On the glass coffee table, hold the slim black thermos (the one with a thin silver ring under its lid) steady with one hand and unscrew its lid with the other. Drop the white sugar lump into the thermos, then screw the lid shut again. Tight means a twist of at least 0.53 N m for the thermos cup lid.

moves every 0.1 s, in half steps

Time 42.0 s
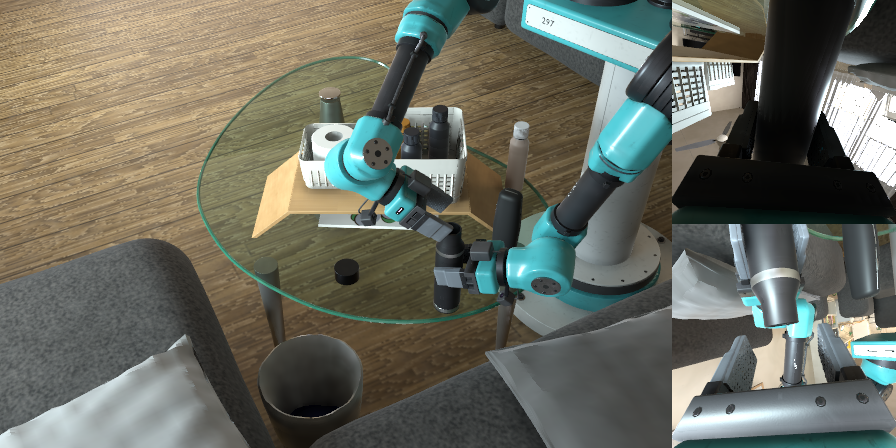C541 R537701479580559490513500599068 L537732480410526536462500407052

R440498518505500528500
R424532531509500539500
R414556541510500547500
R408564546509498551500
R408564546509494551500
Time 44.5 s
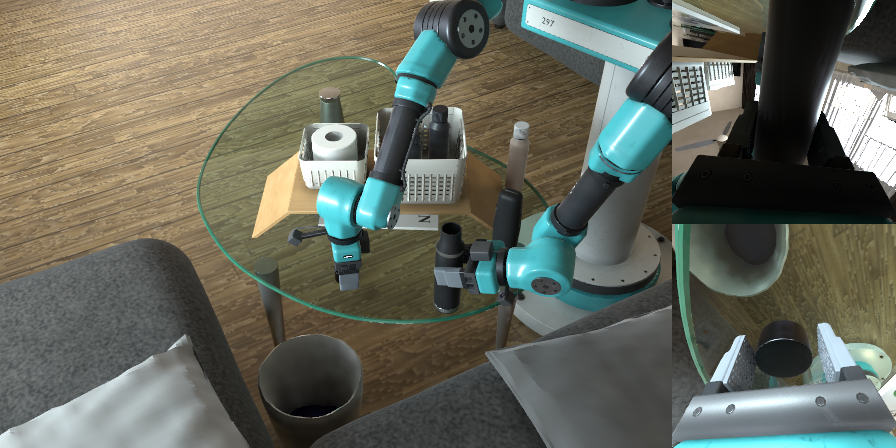C541 R491756500500600500489500599068 L537732480410526536462500407052

R500500500500500500460
R500500500500500500460
R500500500500500500460
R500500500500500500460
R500500500500500500490
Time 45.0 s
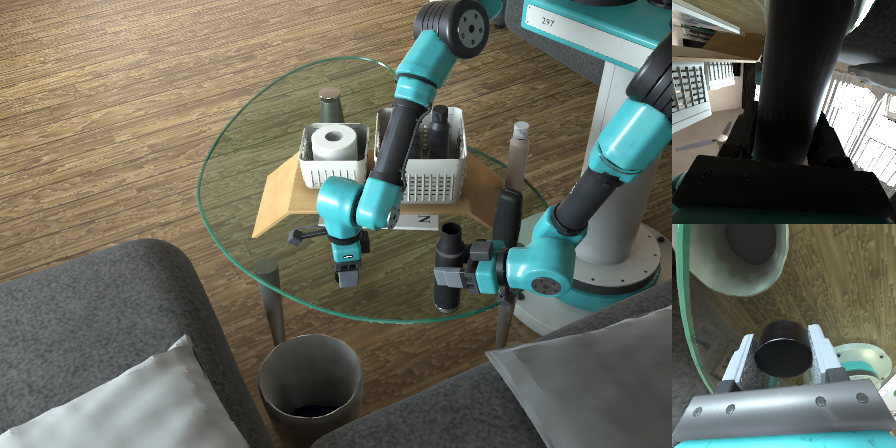C541 R491756500500600500489500599050 L537732479410526536462500407052

R500500500500500500490
R500486498500500500490
R500464498
R502436498500496500500 L496500501
R507418495500490500500 L492498501
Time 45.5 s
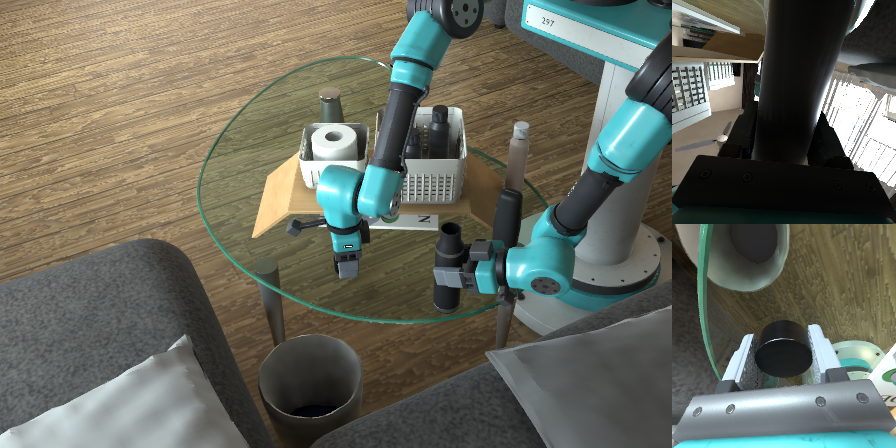C541 R492746500500600500487500599050 L537732480411526536462500407052

R514404487500484500500 L488494500
R524402484500484498500 L486492498
R532406476500484498500 L482492499
R538410471500484500500 L472496503
R545418466500484500500 L468498501
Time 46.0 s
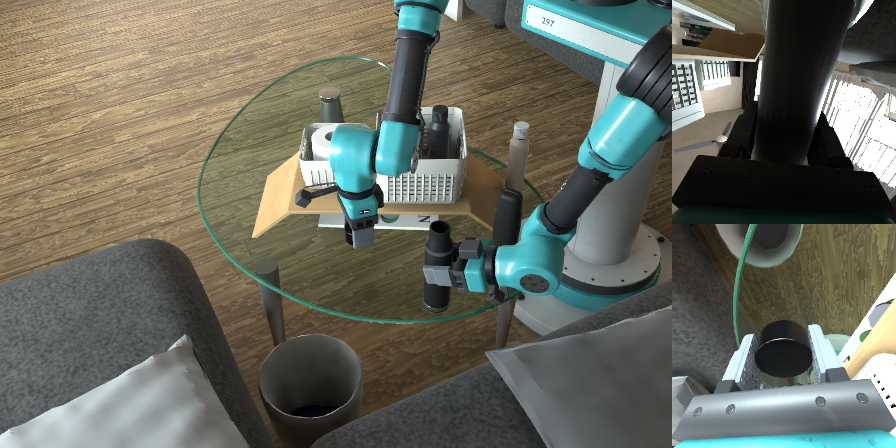C541 R500721494499600500472500596050 L531730480411526536462500407052

R552420461500484500500 L466498502
R556426458502484498500 L468498501
R558428458502484498500 L468498501
R556430458500486500500 L466500502
R556434458500486500500 L462504502
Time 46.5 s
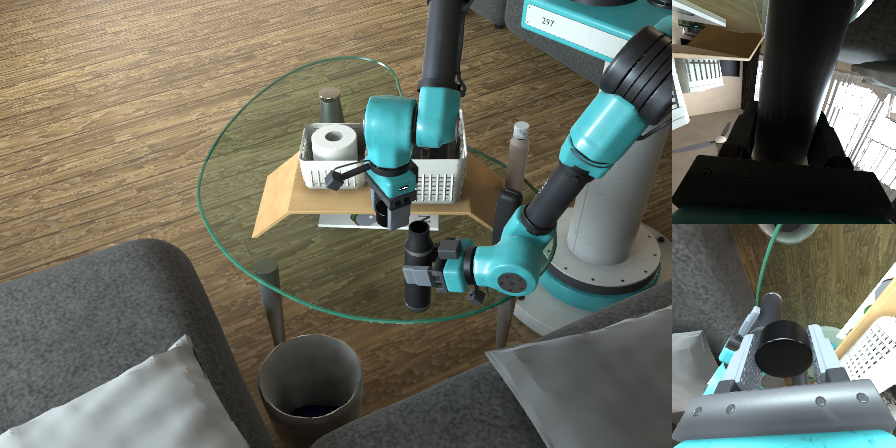C541 R515701483500600500458500591050 L522730480411526536462500407052

R545460466500488500500 L466508502
R529500477500490500500 L478506500
R512520490500494500500 L490504500
R506514497
hold
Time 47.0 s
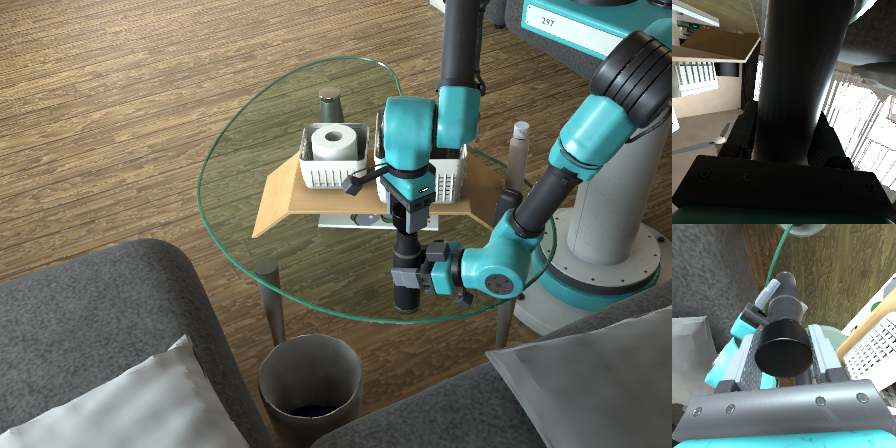C541 R521700479500600500453500588050 L517732480410526536462500407052

hold
hold
R500514500
R500528502
R500534502 L500502500
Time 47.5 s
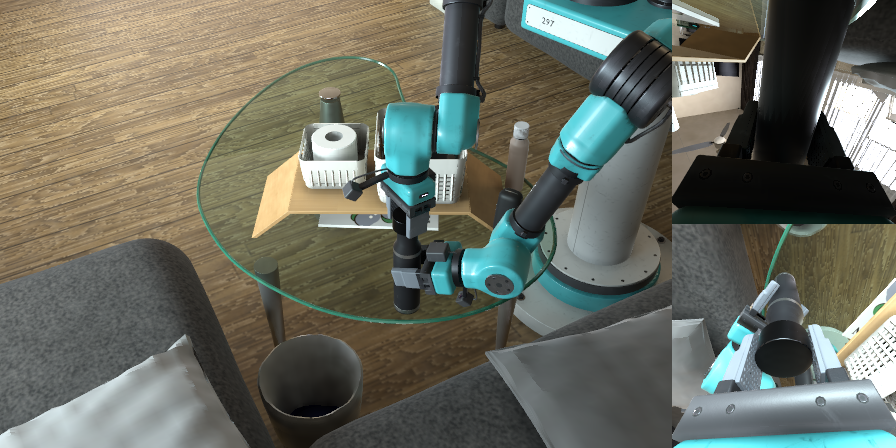C541 R521704479500600500453500588050 L517732480410526536462500407052

R500532502
R500532502
R500530500500502500500
R500520500500516498500
R500506500500532500500
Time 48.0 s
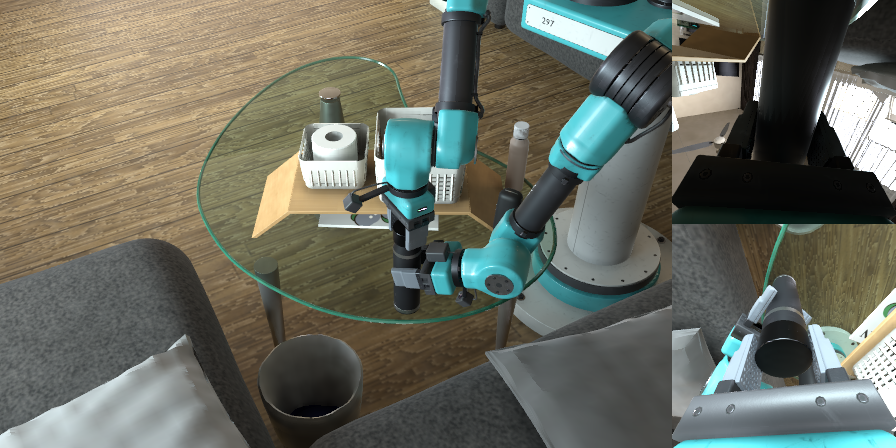C541 R521711479500600500460500592050 L517732480411526536462500407052

R498502500498550500500
R498502500500568500500
R498502500500588498500
R500502500498600500500
R500502500498604500500
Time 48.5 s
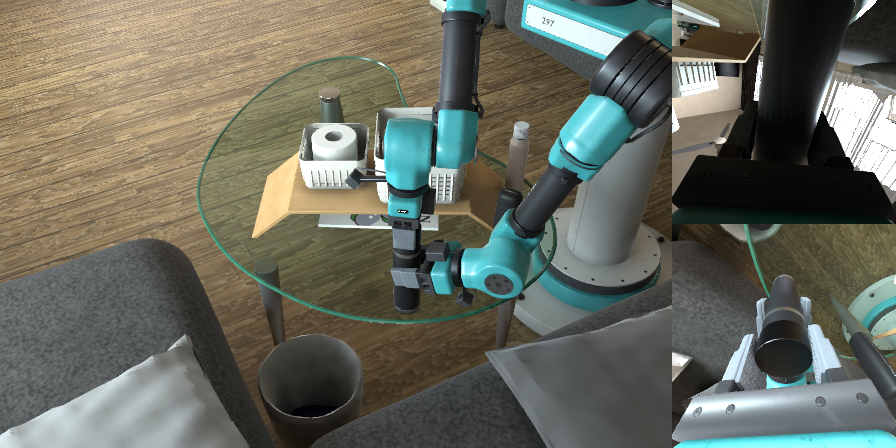C541 R521711479500600500533500594050 L517732480411526537462500407052

R500502500500604498500
R500502500498604498500
R500502500498606498500
R500502500498606498500
R500502500498604498500
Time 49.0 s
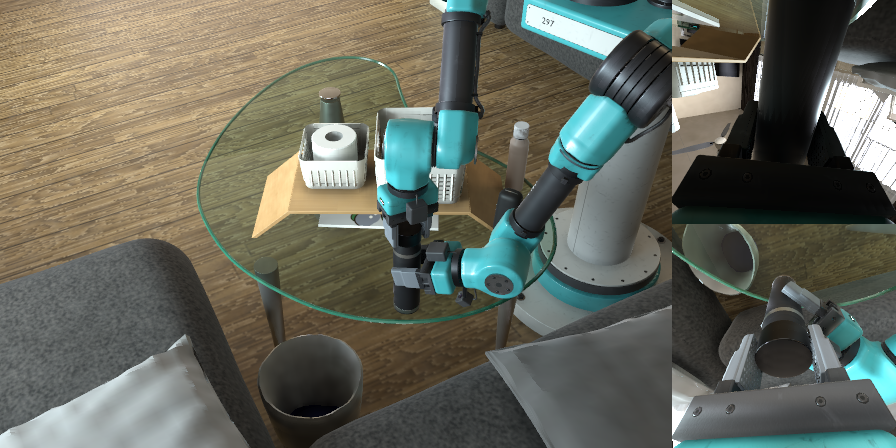C541 R521711479500600500597500525050 L517732480411526536462500407052

R500502500498604498500
R500502498498606498500
R500502498498606498500
R500502500498606500500
R500502500498604500500
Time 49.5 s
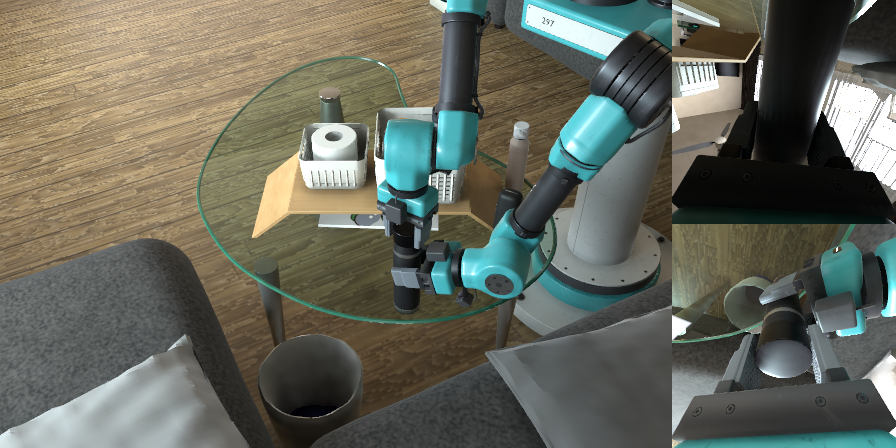C541 R521711479500600501575500433050 L517732480410526536462500407052

R500502498498604500500
R500502498498606500500
R500502498498606500500
R500502498498604500500
R500502500498606500500
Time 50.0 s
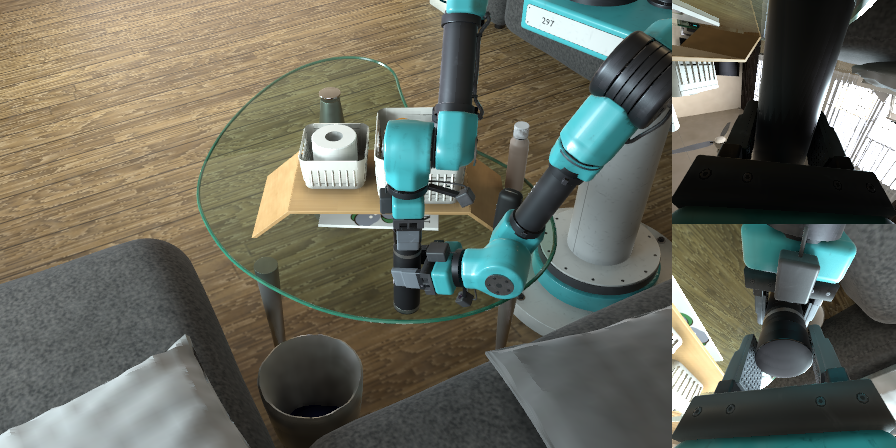C541 R521711479500600501485501401050 L517732480410525537462500407052

R500502500498604500500
R500502498498602500500
R500502498498594500500
R500502498498580500500
R500502498498562500500
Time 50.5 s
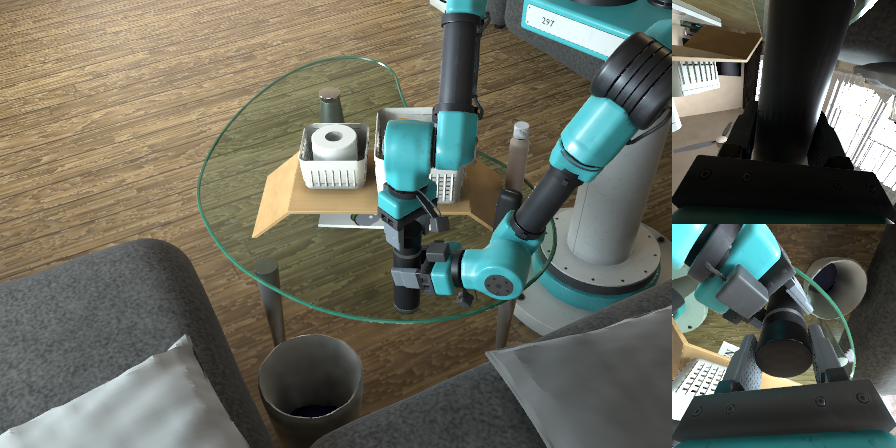C541 R521711479500600500418501443050 L517732480411525538461500408052

R498502498498552500500 L500502500
R498502498498540500500
R498502498498530502500
R500502498498520502500
hold
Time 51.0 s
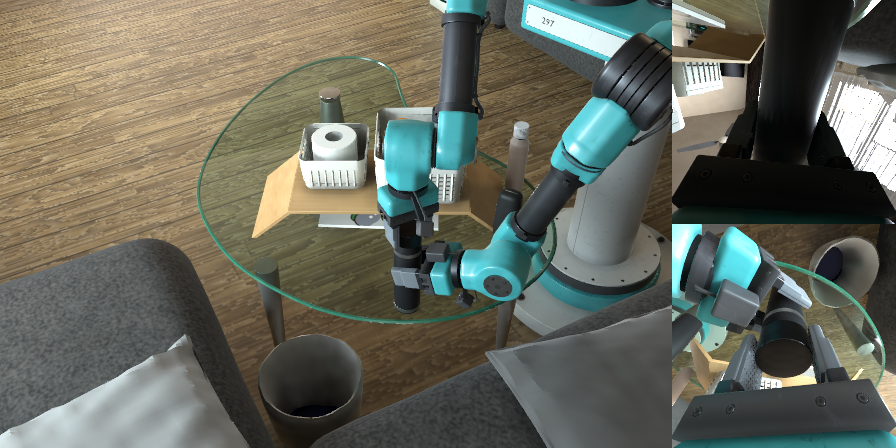C541 R521711480500600500407500463050 L518732480412526540459500409052

hold
R498502498498508500529 L498502498500492500528
hold
hold
hold
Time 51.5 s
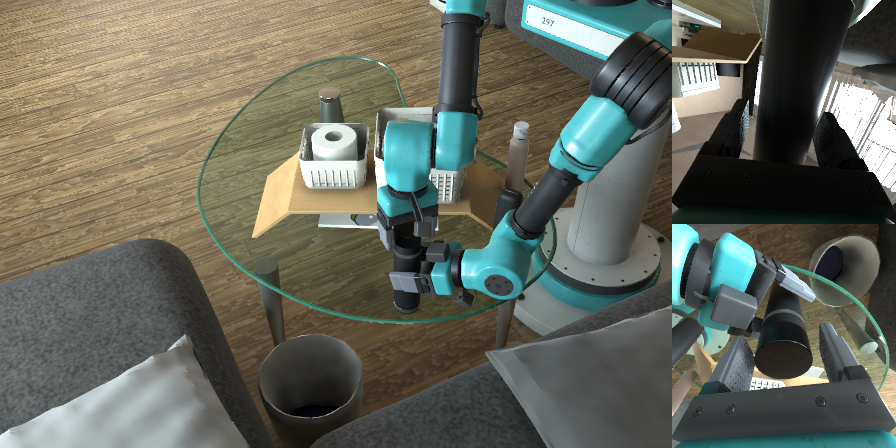C541 R521712479500600500406500466076 L517732480411526537462500408076

hold
hold
R500496500 L504500497
R500478500 L521494490
R500456500 L540486483
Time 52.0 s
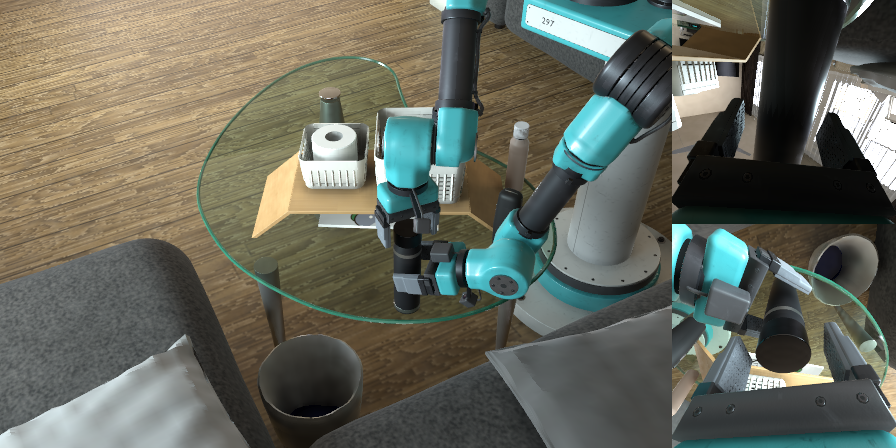C541 R521709479500600500406500467079 L520731479410526536463500407080

R500434498 L559476476
R500422498 L570466470
R500418500 L570460470
R500422500 L562458473
R500438500 L547462480
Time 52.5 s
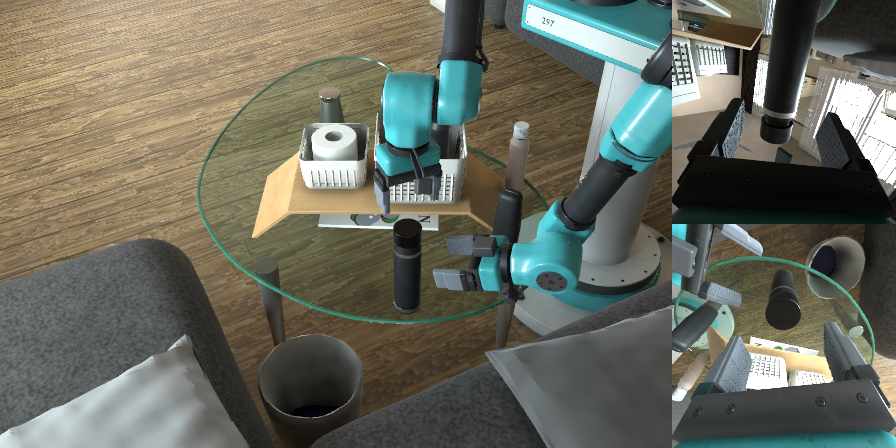C541 R521688479500600499406500467079 L538721472410526536463500407080

R498458500 L532472486
R498478500 L517484493
hold
hold
hold
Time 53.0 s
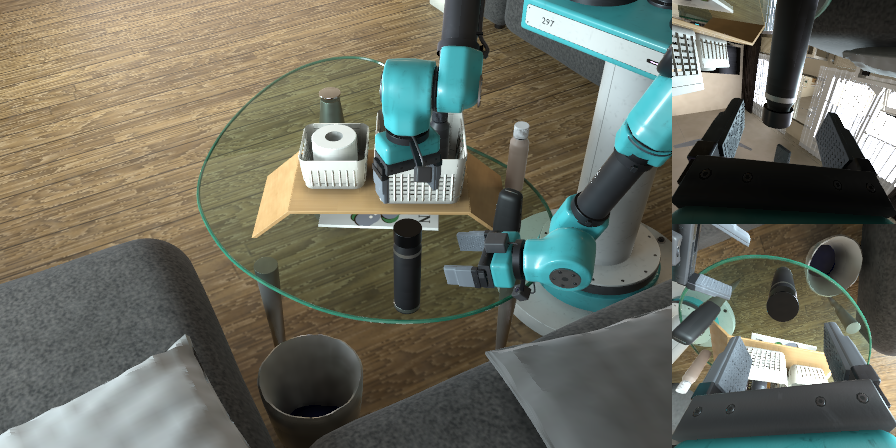C541 R521684479500600500406500467079 L541718471411526536462500407080

hold
hold
hold
hold
hold
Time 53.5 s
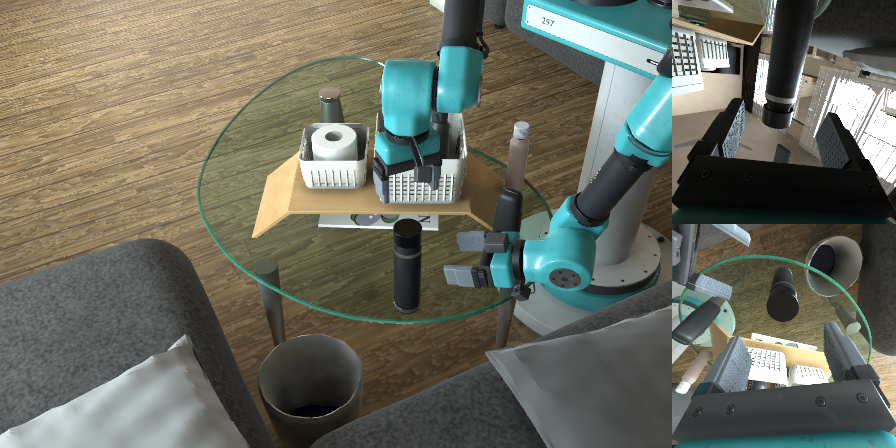C541 R521684479500600500406500467079 L541718471411526536462500407080

hold
hold
hold
hold
hold
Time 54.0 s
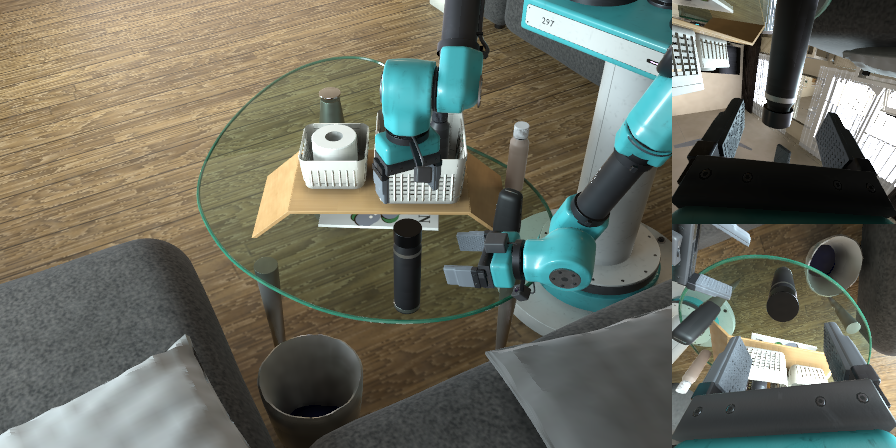C541 R521684479500600500406500467079 L541718471411526536462500407080

done
